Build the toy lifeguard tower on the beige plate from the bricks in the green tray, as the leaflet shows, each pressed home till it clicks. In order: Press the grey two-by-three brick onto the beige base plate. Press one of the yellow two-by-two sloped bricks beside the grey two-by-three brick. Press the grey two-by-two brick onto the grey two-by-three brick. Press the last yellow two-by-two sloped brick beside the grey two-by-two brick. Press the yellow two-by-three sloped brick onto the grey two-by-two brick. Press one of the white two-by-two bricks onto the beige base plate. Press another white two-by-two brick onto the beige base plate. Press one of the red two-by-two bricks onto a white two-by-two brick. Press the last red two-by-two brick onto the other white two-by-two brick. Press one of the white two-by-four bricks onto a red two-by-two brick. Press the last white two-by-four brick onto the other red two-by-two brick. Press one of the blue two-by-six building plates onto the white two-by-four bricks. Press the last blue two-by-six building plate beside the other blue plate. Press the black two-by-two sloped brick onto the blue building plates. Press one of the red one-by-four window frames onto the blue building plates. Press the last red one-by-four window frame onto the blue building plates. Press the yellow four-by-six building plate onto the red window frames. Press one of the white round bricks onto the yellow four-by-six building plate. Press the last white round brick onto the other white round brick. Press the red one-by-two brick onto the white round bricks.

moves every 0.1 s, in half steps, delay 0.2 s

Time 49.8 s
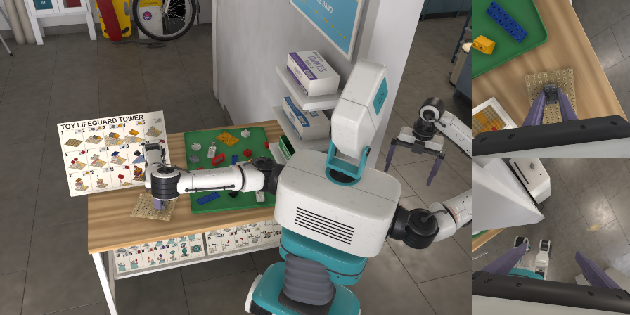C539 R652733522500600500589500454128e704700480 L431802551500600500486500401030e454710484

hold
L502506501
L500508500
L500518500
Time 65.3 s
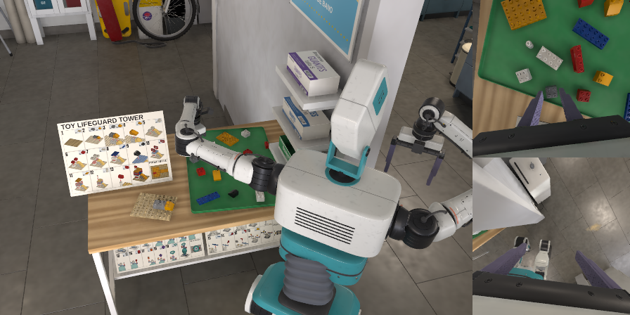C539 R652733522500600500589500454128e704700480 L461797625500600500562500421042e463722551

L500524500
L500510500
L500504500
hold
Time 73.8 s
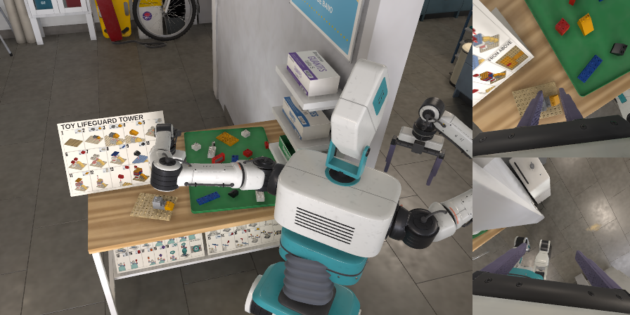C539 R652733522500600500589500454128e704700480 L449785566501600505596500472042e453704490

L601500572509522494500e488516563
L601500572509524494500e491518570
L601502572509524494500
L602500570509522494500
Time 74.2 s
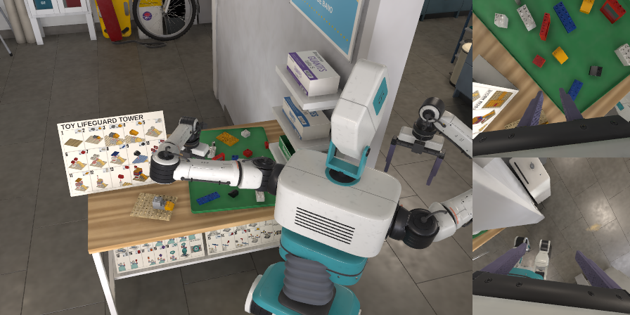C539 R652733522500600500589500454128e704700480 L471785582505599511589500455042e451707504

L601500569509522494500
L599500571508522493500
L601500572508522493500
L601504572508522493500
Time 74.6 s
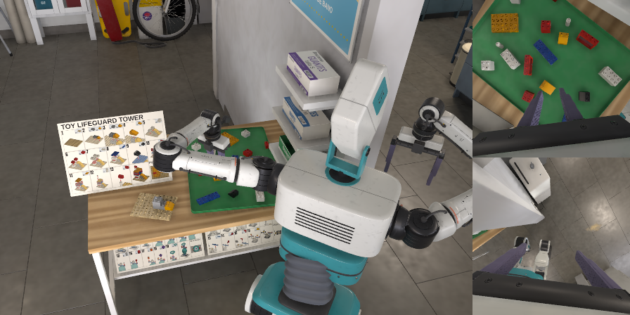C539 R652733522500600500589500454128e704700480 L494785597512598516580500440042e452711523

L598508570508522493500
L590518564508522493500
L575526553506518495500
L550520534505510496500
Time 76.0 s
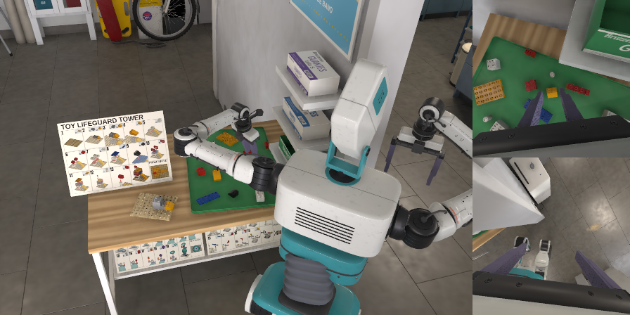C539 R652733522500600500589500454128e704700480 L525790619523596519563500422042e462720549

L500546500
L500548500
L499538502
L500524500
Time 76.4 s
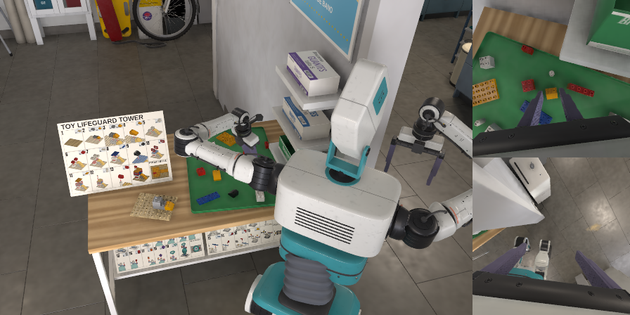C539 R652733522500600500589500454128e704700480 L525799619523596519563500422042e463722550

L500512500
hold
hold
hold
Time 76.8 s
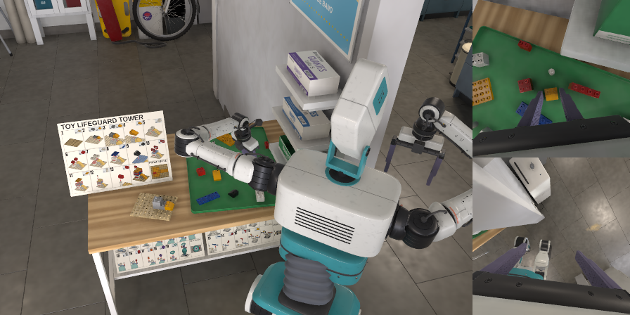C539 R652733522500600500589500454128e704700480 L525802619523596519563500422042e463722550

L501498498500500500460
L500498500500500500460
L500500500500500500460
L500500500500500500466
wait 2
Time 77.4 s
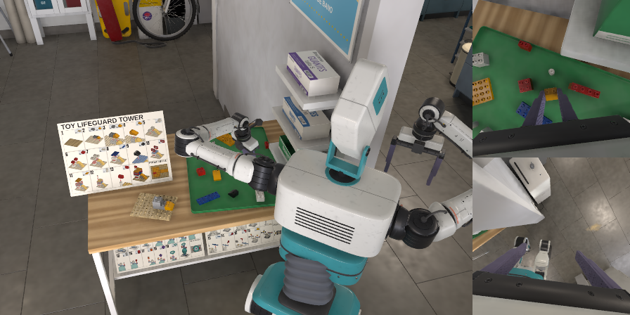C539 R652733522500600500589500454128e704700480 L525802619523596519563500422030e463722550

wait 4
L500492500
L497480498500498500500
L486458489500490500500
L474442478498478499500
L453442463498464499500
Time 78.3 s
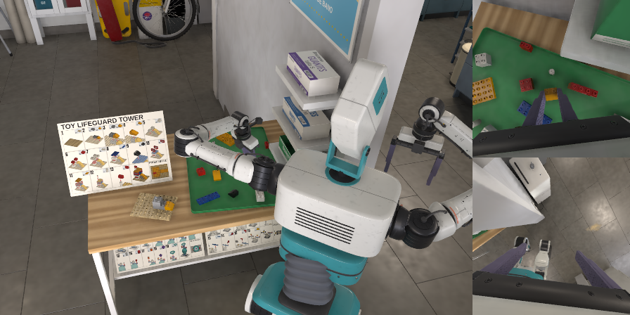C539 R652733522500600500589500454128e704700480 L524797618522596520566501425030e462721548

L435454447500450500500e461472422
L425472440500442500500
L420492436498440499500
L419502435497440500500
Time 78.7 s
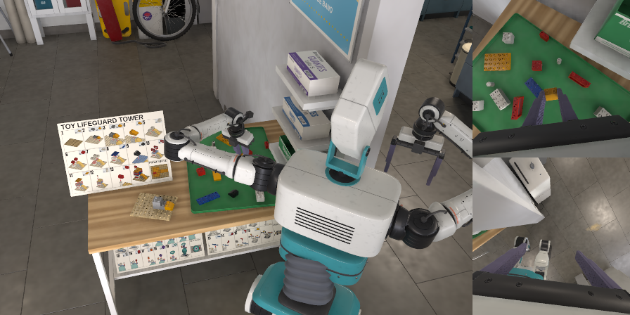C539 R652733522500600500589500454128e704700480 L511787608514595527588500452030e454714532

L419502435497438500500
L417500437499438502500e492478417
L417500437500438500500
L419500435498438499500
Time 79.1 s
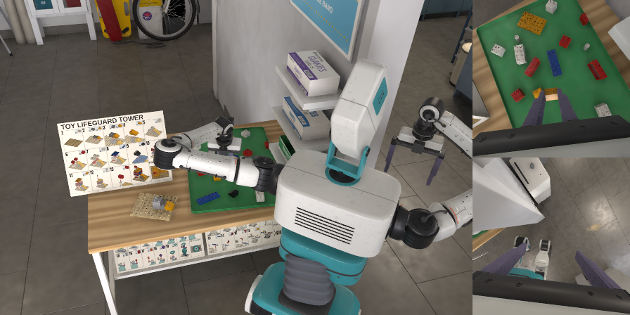C539 R652733522500600500589500454128e704700480 L493787594501595530600500497030e451708512

L419500435497438500500
L420500436499438502500e510488436
L419502435499438502500
L417500437500438500500
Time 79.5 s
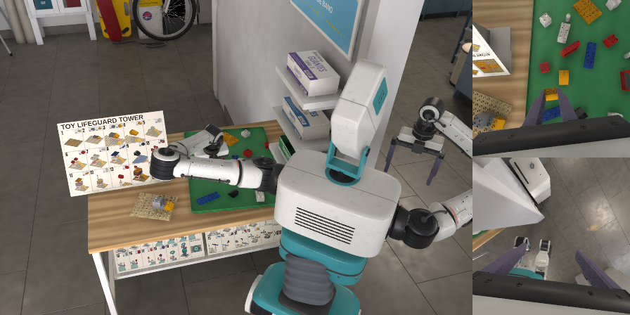C539 R652733522500600500589500454128e704700480 L475787579487595527590500544030e452704495

L417500437500440500500
L419500435497440500500
L420500436497438500500e514494461
L422500438499440502500e513500465
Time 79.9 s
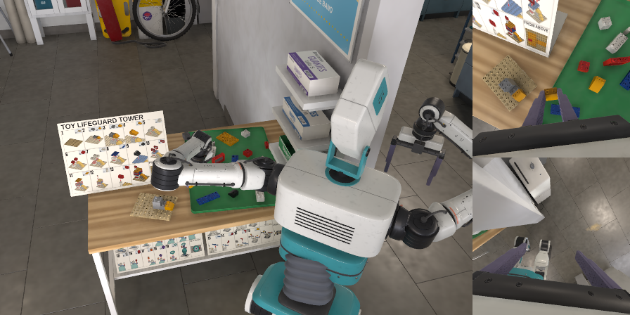C539 R652733522500600500589500454128e704700480 L456787565477596518560499580030e456700483

L425502443499444502500
L440506453499454502500
L458512466500468500500
L476522482500482500500
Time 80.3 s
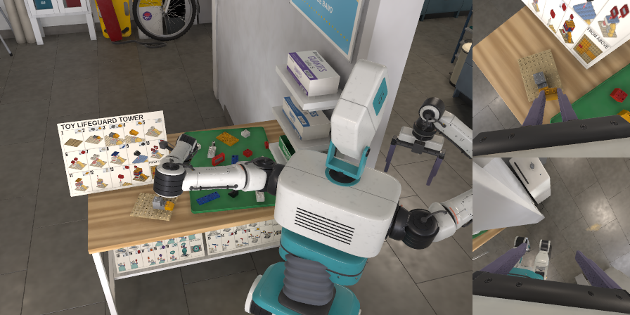C539 R652733522500600500589500454128e704700480 L441788553472596507522500597030e459700477

L492532494
L500528500
L500516500
L500508500
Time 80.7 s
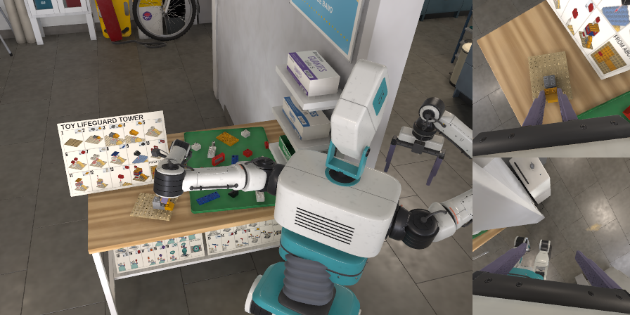C539 R652733522500600500589500454128e704700480 L438794550471596504514500599030e458701478

hold
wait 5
L500502500
L497504500
L497504500
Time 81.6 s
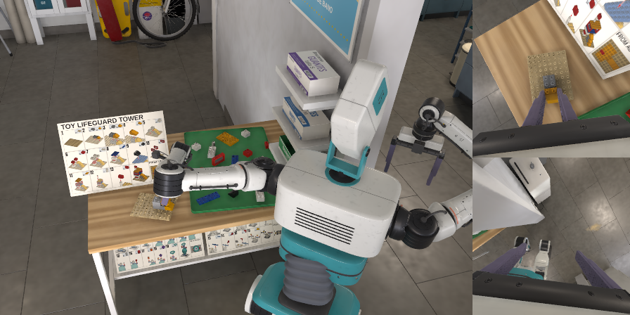C539 R652733522500600500589500454128e704700480 L438795550471596504515500599030e458701478

L497504500
L497504500
L497504500
L499502502
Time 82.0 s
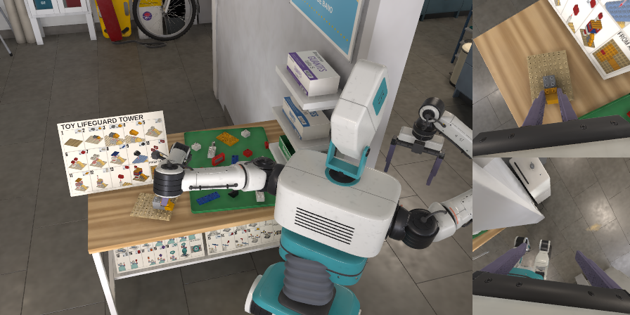C539 R652733522500600500589500454128e704700480 L437796550471596504515500599030e458702478

L500502503
L500502500
L500502497
L500504497
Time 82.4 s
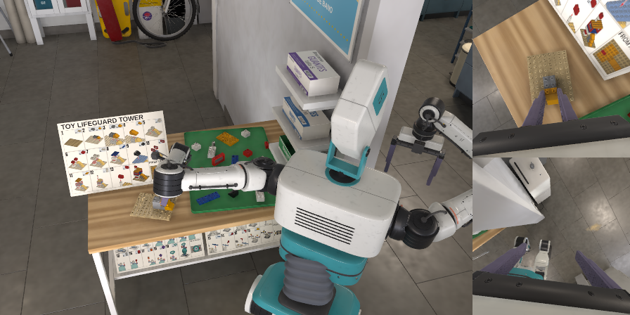C539 R652733522500600500589500454128e704700480 L437796551471596504515500599030e457702479

L500508500e497510500
L499518502
L497526500
L497524500
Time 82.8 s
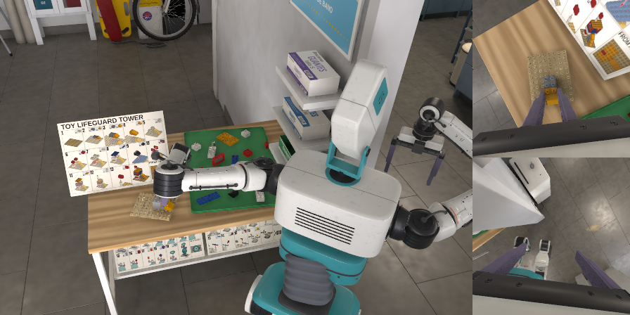C539 R652733522500600500589500454128e704700480 L437796550471595505515500599030e457703478

hold
L497514500
L500504500
L500502500
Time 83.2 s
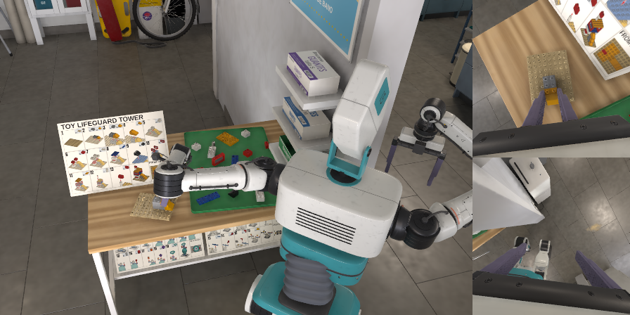C539 R652733521500600500589500454128e704700480 L437797550470595504515500599030e457703479

hold
L500502500500500500500
hold
hold
L500502500500500500515
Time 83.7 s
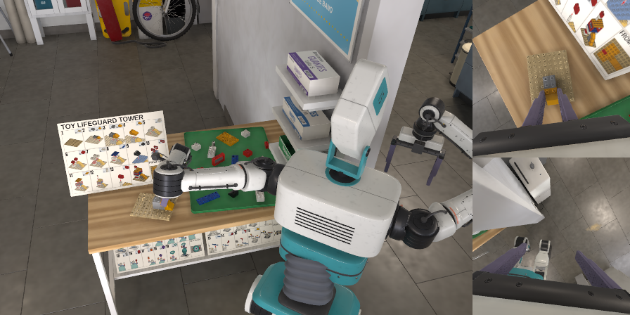C539 R652733522500600500589500454128e704700480 L437797550471595504515500599030e457702479

L500502500500500500506
hold
hold
hold
hold
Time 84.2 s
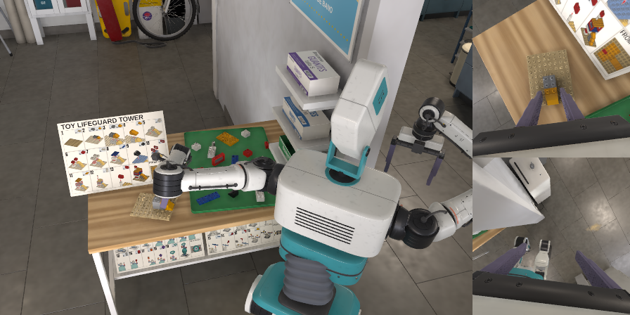C539 R652733522500600500589500454128e704700480 L437797550471596504515500599045e457703479

hold
hold
L500490500
L500476500
L499466502
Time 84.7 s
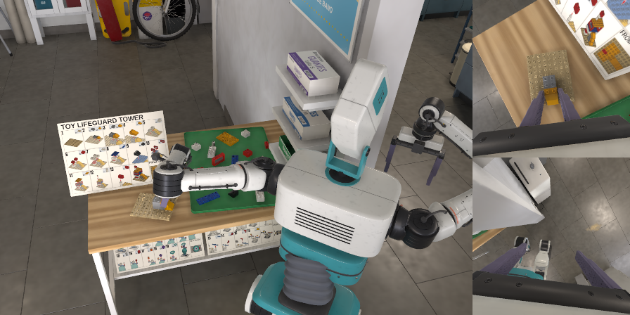C539 R652733522500600500589500454128e704700480 L437797550471595504515500599036e457702478

L498462509500504497500
L495474534500514497500
L493492560499524494506e482514539
L495500591497536490500e473524564
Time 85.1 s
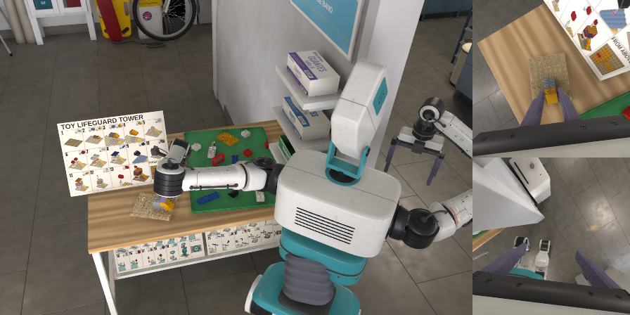C539 R652733522500600500589500454128e704700480 L436789552472596505517500598036e458700479

L500500612497544490500e471526583
L514500619496548489500e475526598
L531500617494550491500e483526601
L553500606494550491500e490526597
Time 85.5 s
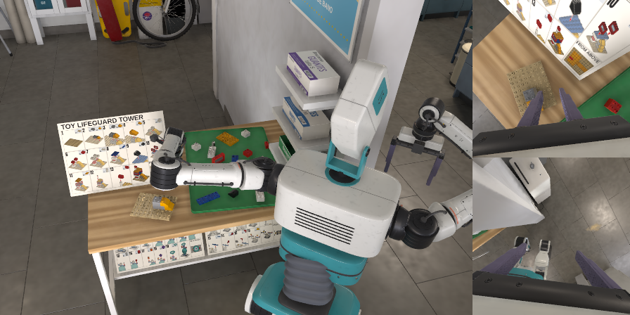C539 R652733522500600500589500454128e704700480 L436789573481598509545500589042e452706497

L574500592493550492500e498524588
L593500569493550492500
L610502546493550492500
L619508523492550494500
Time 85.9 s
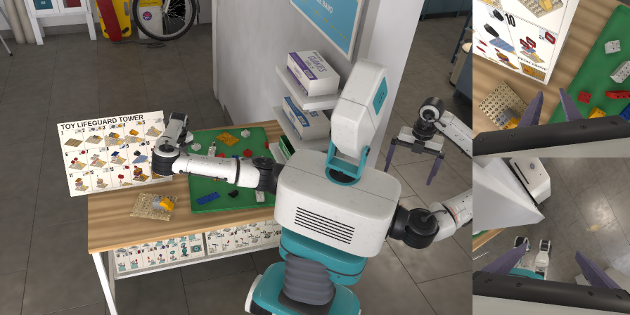C539 R652733522500600500589500454128e704700480 L450789595492599509575500566042e451711517

L618516505491548496500
L606526494491544496500
L590530489491538496500
L559522491494524498500
